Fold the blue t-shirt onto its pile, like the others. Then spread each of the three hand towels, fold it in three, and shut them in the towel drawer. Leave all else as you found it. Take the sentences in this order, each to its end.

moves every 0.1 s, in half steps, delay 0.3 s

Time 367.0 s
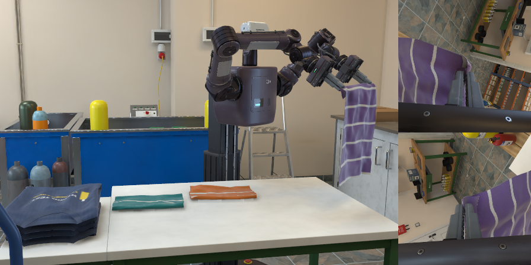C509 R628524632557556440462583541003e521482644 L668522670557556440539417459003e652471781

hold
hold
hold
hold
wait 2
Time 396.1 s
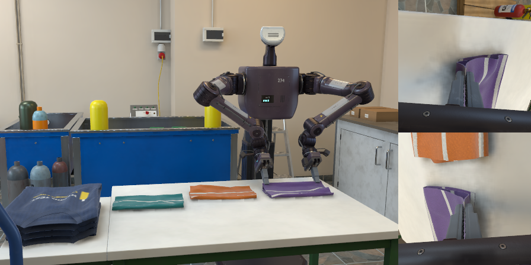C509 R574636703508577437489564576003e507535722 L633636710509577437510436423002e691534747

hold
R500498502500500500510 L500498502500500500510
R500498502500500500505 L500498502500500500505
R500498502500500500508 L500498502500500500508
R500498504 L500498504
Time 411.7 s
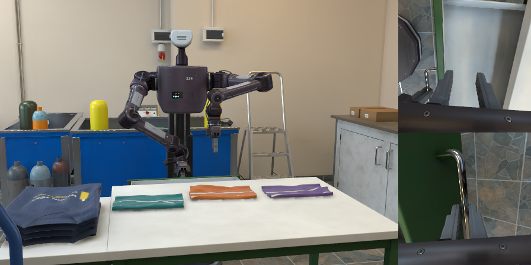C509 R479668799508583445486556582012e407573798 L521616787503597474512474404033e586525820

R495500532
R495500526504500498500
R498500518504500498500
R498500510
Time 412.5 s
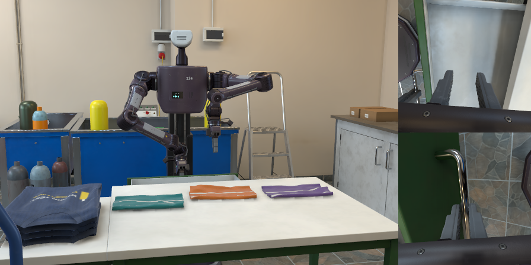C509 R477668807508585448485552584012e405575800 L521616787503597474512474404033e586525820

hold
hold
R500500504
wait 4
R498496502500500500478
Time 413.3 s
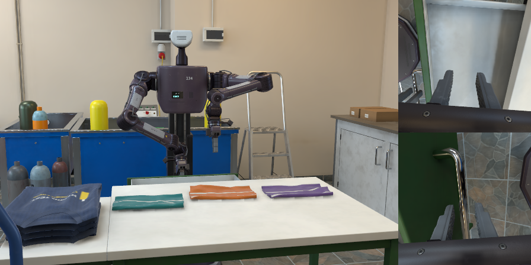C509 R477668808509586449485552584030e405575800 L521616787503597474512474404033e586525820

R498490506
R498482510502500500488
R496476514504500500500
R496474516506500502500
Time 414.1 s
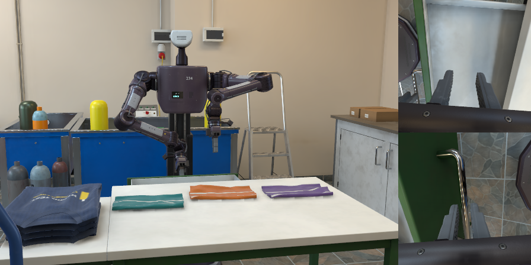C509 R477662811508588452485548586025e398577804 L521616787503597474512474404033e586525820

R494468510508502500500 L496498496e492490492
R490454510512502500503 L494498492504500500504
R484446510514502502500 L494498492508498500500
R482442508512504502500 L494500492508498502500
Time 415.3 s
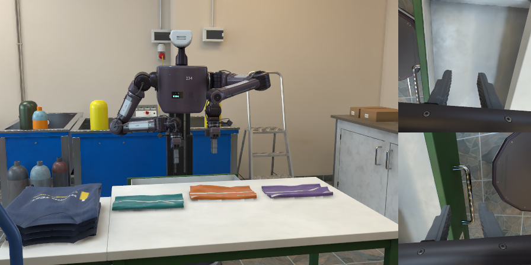C509 R467633809504597476487524596040e392596868 L519616781502599485513485402037e582524816

R486470420512500502503 L498502482504500500500
R490478418512500502500 L499504476504500502500
R492482416508500500500 L499504470506500502500
R492486414506500500500 L499504468506500500500
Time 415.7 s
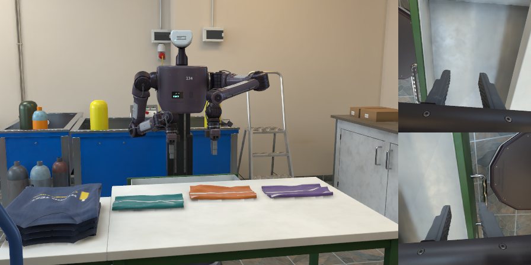C509 R462625794502599487487514598040e417600870 L519617777501600490513490401041e579524814

R494488416506500502500 L499504464504500500503
R496490416504500502500 L499506460504500500500
R496492414504500500500 L501506458506500500500e468488477
R498494414504500500500 L501508456506500500500e463480475
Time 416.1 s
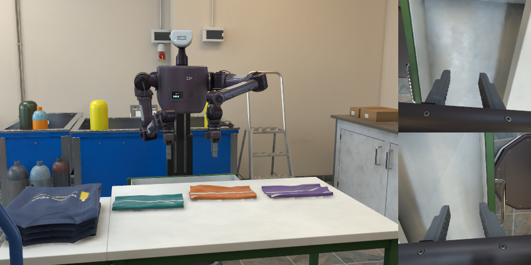C509 R460622775501600494487506599043e430601853 L519618770501600494513494401041e576525811

R500496416504500500500 L501506454e462488477
R501498434504500500500 L501506466502500500500
R501496458 L500502478
R500496482 L500500492
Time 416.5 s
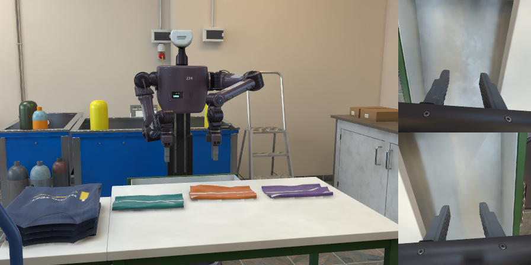C509 R459621756500600498486502599043e434597835 L519620760500600499513499401044e568522806

L500498500500500500500
R500498502
hold
hold
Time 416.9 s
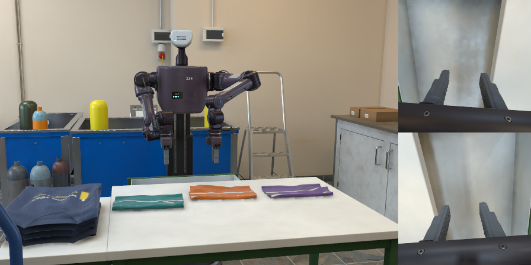C509 R459621747500600500486500599043e435595829 L519621755500600500513500401044e566523805

hold
hold
R500500502
hold
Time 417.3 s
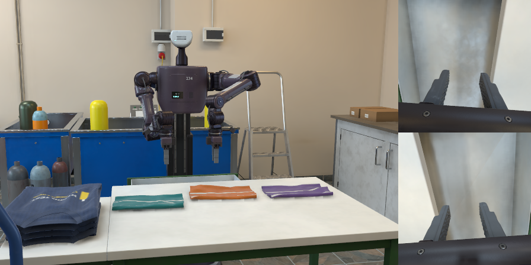C509 R460621747500600500487500599043e435595829 L519621755500600500513500401044e566523805

hold
R500498502
Re486500492
Re474500489
Re472500487
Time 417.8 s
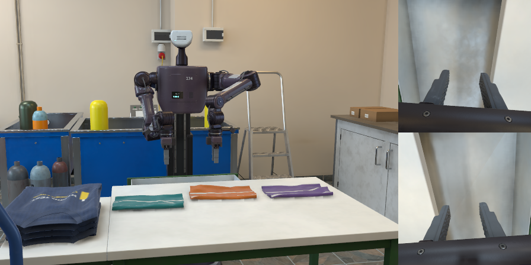C509 R460621747500600500487500599043e435595829 L519621755500600500513500401044e566523805

Re474498485
Re476498484 L500498502
Re478496482
Re478494480
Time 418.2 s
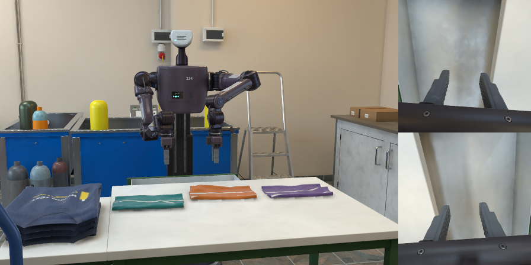C509 R460621747500600500487500599043e429596828 L519621755500600500513500401044e566523805

Re480492480
Re480490478
Re484490478
hold
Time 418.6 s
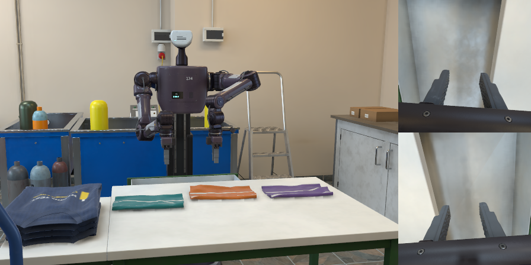C509 R460621747500600500487500599043e424595824 L519621755500600500513500401044e566523805

hold
hold
hold
R498496498498500502500
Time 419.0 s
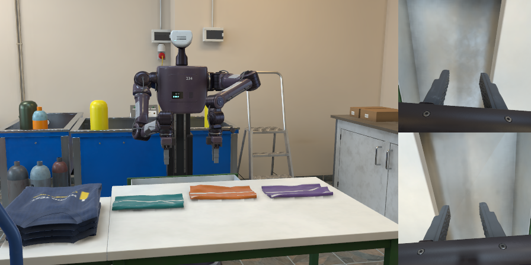C509 R460621747500600500486500599043e421594822 L519621755500600500513500401044e566523805

R496490488492498508500
R493482476484498514500
R493474466476496515500e482490484
R495464458468492519500e480488482
R499456452462490521500e472484477
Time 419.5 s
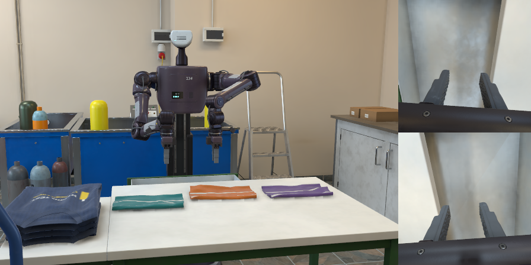C509 R459619744494600494485506599043e419593820 L519621755500600500513500401044e566523805

R507450448456488521500e465480471
R517446450452486517500e461476469
R525444455450484511500e457472469
R531442461452484505500e457466467
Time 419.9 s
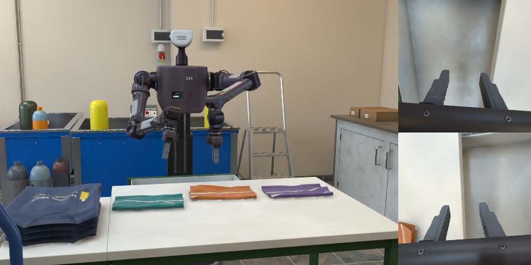C509 R459610733481592465476530592043e412589815 L519621755500600500513500401044e566523805

R535442469454486499500e457462467
R534444477458486491500
R530450487464486485500
R526458495470488481500e457448471
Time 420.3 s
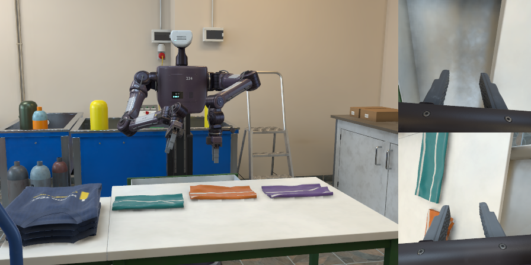C509 R466598724481572433464559572043e402582808 L519621755500600500513500401044e566523805

R520470500476488480500e457444473
R512482508484488480500e456446479
R504496516492490480500e458450485
R492506522500492482500e460450489
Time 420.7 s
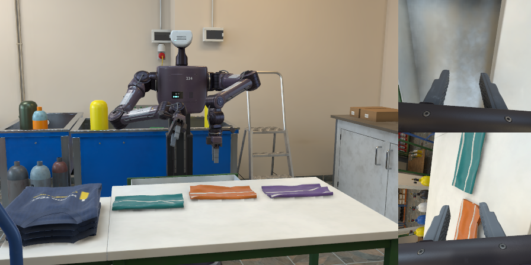C509 R472589722497555416467578553043e391570802 L519621755500600500513500401044e566523805

R481516526506494484500e460452493
R473522527510498484500e462454497
R465526527512502486500e466456501
R459528527514504488500e470460503
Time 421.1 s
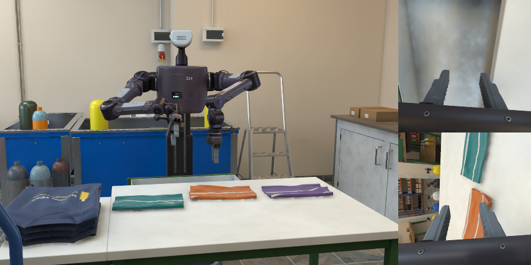C509 R470590726509553416474583549043e381558799 L519621755500600500513500401044e566523805

R457528527516506490500e474466505
R457524525516508492500e478472506
R460520523514508494500e484474506
R466516519510508496500e488480504
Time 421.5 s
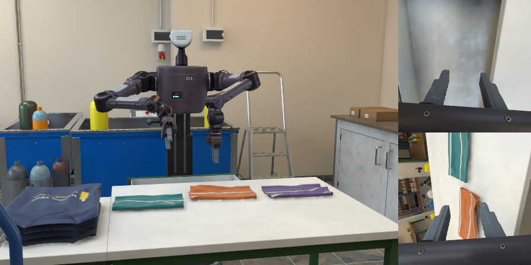C509 R462596732513560421484580558043e374549801 L519621755500600500513500401044e566523805

R476510515508508496500e492486502
R484506510e498490502
R494502506502502500500
hold
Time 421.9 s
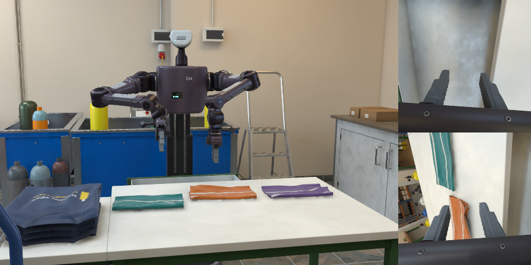C509 R454600736510566426491575565043e370545802 L519621755500600500513500401044e566523805

hold
hold
hold
hold
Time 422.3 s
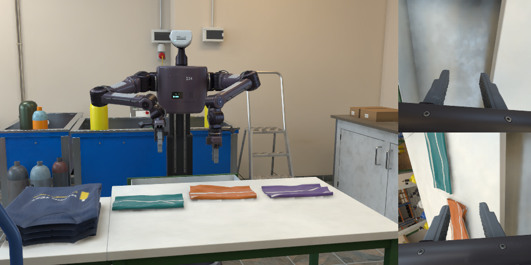C509 R453601736510567426491574566043e370544802 L519621755500600500513500401044e566523805

hold
R502498504
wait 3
R504504504508500502500
R506512508516500502500
R508520512524500503500
R508524514528500505500
R508524514530500505500
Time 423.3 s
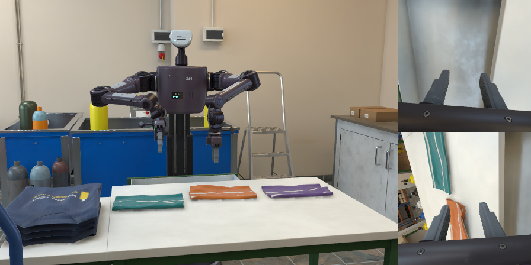C509 R454602737510570429491572569043e372545800 L519621755500600500513500401044e566523805

R510526516532500505500e539492471
R508526518532500505500e539480471
R508524516532500505500e537478473
R508524518532500505500e541476473
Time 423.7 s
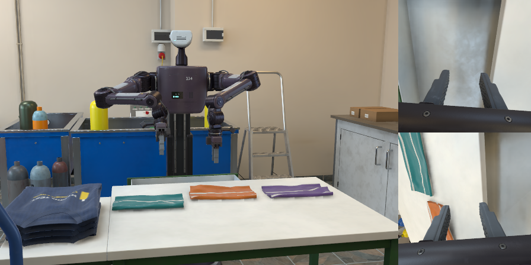C509 R456607739508583445489555583043e379545795 L519621755500600500513500401044e566523805

R508524518532500505500e543474473
R508522516532500505500e543476475
R508522516530500505500e546482477
R510522518530500505500e546482479
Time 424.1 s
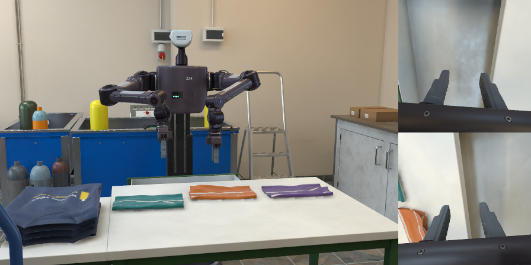C509 R457613743504594467487533594043e387540789 L519621755500600500513500401044e566523805

R508520518530500505500e548486481
R506514514522500502500e540490485
R504508508514500500500e524492493
Re516496494
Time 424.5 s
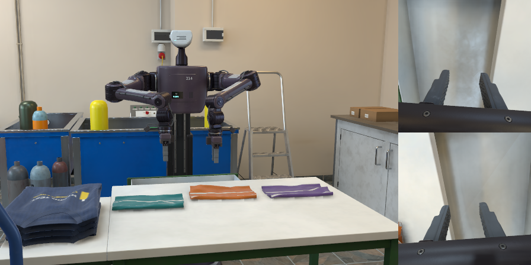C509 R459619746501600491487509599043e396536785 L519621755500600500513500401044e566523805

R500498504502500500500
hold
hold
hold
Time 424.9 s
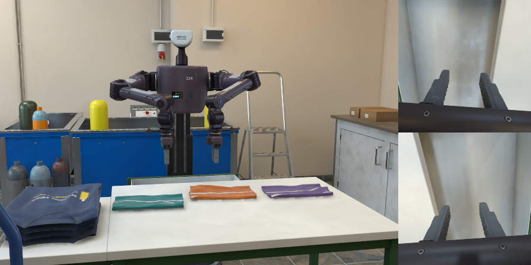C509 R460621747500600500487500599043e399534784 L519621755500600500513500401044e566523805

B502504500
B507510500
B511518500
B516525501
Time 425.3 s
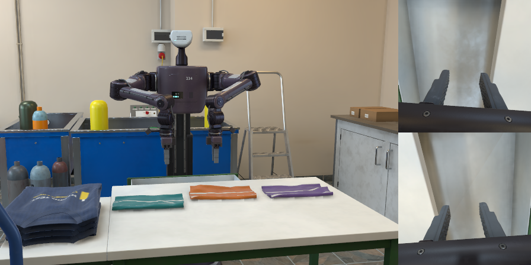C509 R460620747500600500487500599043e399534784 L519621755500600500513500401044e567523805

B520531501
B524537501
B527543501
B529547501
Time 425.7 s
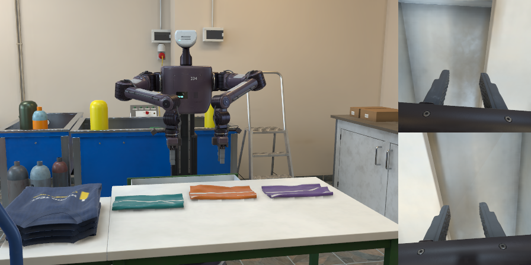C509 R472620742500600500487500599043e411534778 L531621750500600500513500401044e578523800

B532551502
B534554502
B536557502
B537558501
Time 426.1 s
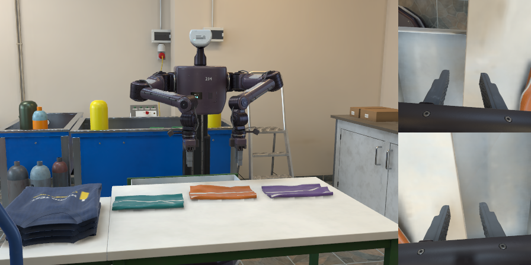C509 R494620732500600500486500599043e433534768 L553621740500600500514500401044e600523790

B537558501
B537558502
B536557502
B535555501
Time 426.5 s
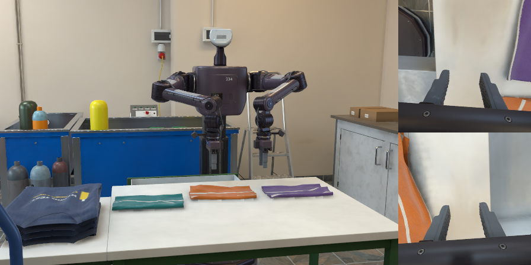C509 R522621720500600500486500599043e460534756 L581621728500600500514500401044e628523778

B533551501
B530548501
B527543502
B524538501
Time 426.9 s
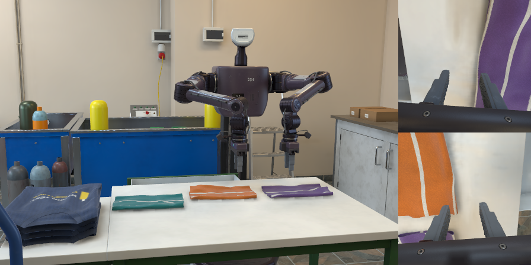C509 R549620708500600500485500599043e487534744 L609621716500600500514500401044e655523767

B520531501
B516525501
B512519501
B507512500
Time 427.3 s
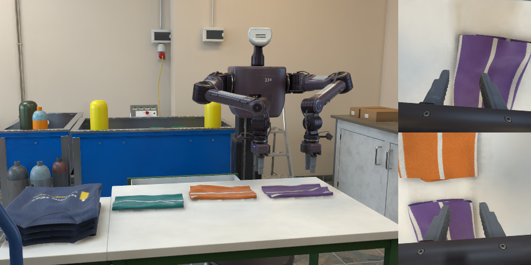C509 R569620700500600500485500599043e506534735 L628621709500600500515500401044e674523759

hold
hold
hold
hold
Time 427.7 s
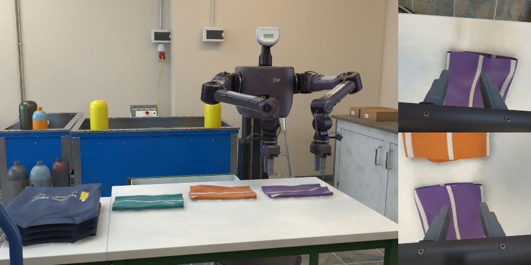C509 R575620697500600500485500599043e512534733 L634621706500600500515500401044e680523757

hold
hold
hold
hold
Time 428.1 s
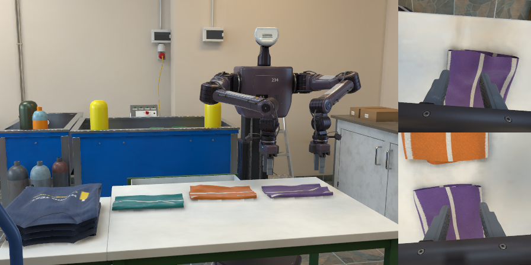C509 R574620697500600500485500599043e512534733 L633621706500600500515500401044e679523757

hold
hold
R502514500e512498496 L500514496
R506534496500502500500e518496497 L498532490500502500497
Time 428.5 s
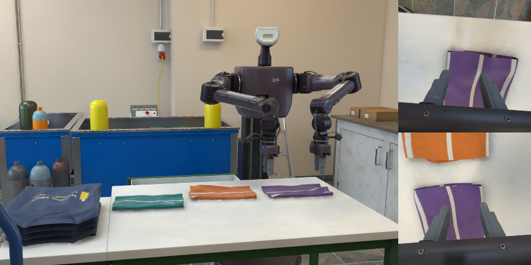C509 R574620697500600500485500599043e512534733 L633621706500600500515500401044e680523757

R508550494498504500500e528500493 L497552486
R508558492e532510493 L497558482498502500500
R506548494498502500500e528516495 L496548488
R504530498 L498528494498502500500
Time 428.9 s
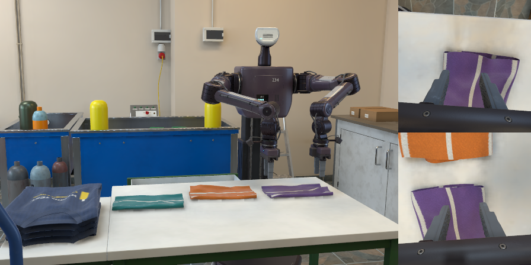C509 R575627696500600500486500599043e515534732 L633627704500600500514500401044e676526755

R502516502 L500516498
R500514504 L500514502
R498518502 L500518504
R498522502 L500522502
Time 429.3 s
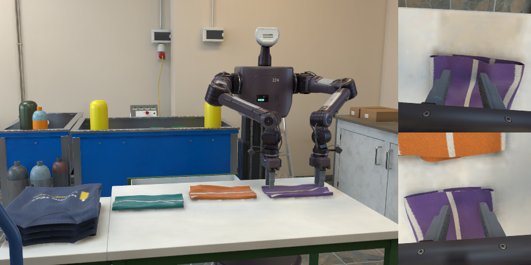C509 R576635695500600499487501599043e518536732 L633635701500600499513499401041e673531754

R500518502 L500518502
R502510502 L498510502
R500504502500500500497 L500504502
hold
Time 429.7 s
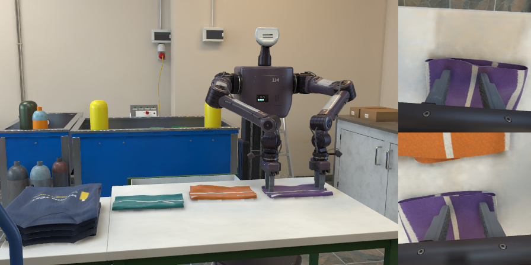C509 R576640695500600499487501599043e519539732 L632640701500600499513499401041e672533753

hold
R500504502500500500492 L500504502500500500494
hold
R500504502
